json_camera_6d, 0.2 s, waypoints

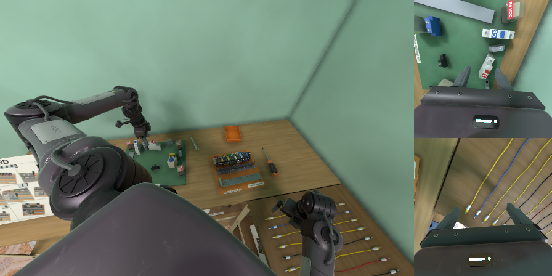R 335 342 572, 0 67 74, 73 51 -46, 110. L -344 9 792, 0 67 74, -24 -72 65, 58. Base. Head 43 48. Camera 714, 0 -67 -75
{"right": {"position": [0.335, 0.342, 0.572], "rotation": [0.682, -0.544, 0.489, 0.732, 0.508, -0.455], "gripper": 0.110}, "left": {"position": [-0.344, 0.009, 0.792], "rotation": [-0.971, 0.179, -0.160, -0.241, -0.721, 0.650], "gripper": 0.058}, "base": [0.000, 0.000, 0.000], "head": [0.750, 0.839]}

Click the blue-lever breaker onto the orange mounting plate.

{"right": {"position": [0.335, 0.343, 0.572], "rotation": [0.682, -0.544, 0.489, 0.732, 0.508, -0.455], "gripper": 0.110}, "left": {"position": [-0.397, 0.006, 0.794], "rotation": [-0.970, 0.179, -0.162, -0.241, -0.724, 0.647], "gripper": 0.058}, "base": [0.000, 0.000, 0.000], "head": [0.750, 0.838]}
